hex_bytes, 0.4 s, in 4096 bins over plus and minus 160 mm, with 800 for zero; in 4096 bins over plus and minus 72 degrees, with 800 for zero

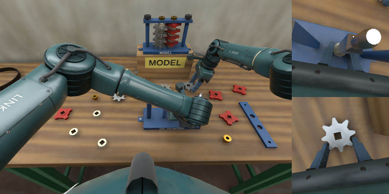R 238 465 532, -26 97 3, 10 0 99, 53. L 127 447 338, -1 82 58, 100 0 2, 29. Base. Camera 480, 0 72 70, 100 0 0

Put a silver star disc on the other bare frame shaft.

8008008008008008009B08008008008008008009A4800800800
